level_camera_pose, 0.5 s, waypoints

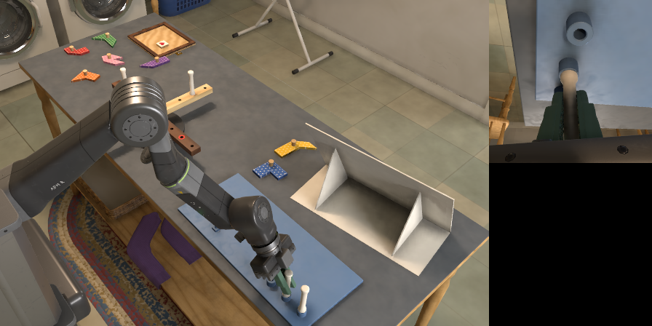R 108 1062 681, 41 87 -29, 57 0 82, 13. Camera 1128, 0 69 72, 100 0 0
R527766420541587471557500582013

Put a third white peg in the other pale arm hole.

R525746422541587471557500582000
